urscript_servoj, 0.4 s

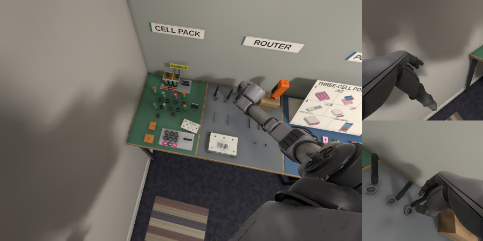R joints -5 32 60 1 -34 60, 361 -631 66, 0 1 -100, 61 -79 -1, 24, tips 15 27 124, 22 66 125, 5 66 125, -11 40 66, -27 37 60. L joints -63 8 141 -16 -35 49, 195 293 269, 22 -20 -96, -89 -45 -11, 96, tips 15 12 123, 26 -105 124, 5 -106 125, -16 -106 122, -40 -102 103. Torso joints 675. Base. Camera 202 -37 960, 27 -24 -93, -66 -75 0
servoj([-0.0817, 0.5657, 1.0402, 0.0259, -0.5954, 1.0547]) # right
rq_move(191) # right
set_thumb([0.015, 0.027, 0.124]) # right
set_index([0.022, 0.066, 0.125]) # right
set_middle([0.005, 0.066, 0.125]) # right
set_ring([-0.011, 0.040, 0.066]) # right
set_little([-0.027, 0.037, 0.060]) # right
servoj([-1.1017, 0.1361, 2.4644, -0.2712, -0.6044, 0.8567]) # left
rq_move(0) # left
set_thumb([0.015, 0.012, 0.123]) # left
set_index([0.026, -0.105, 0.124]) # left
set_middle([0.005, -0.106, 0.125]) # left
set_ring([-0.016, -0.106, 0.122]) # left
set_little([-0.040, -0.102, 0.103]) # left
set_torso([0.675])
set_base([0.000, 0.000, 0.0000])

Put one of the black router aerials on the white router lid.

servoj([0.0053, 0.5142, 0.8509, -0.0398, -0.4800, 1.0506]) # right
rq_move(190) # right
set_thumb([0.015, 0.027, 0.125]) # right
set_ring([-0.011, 0.041, 0.066]) # right
servoj([-1.1015, 0.1376, 2.4644, -0.2703, -0.6048, 0.8577]) # left
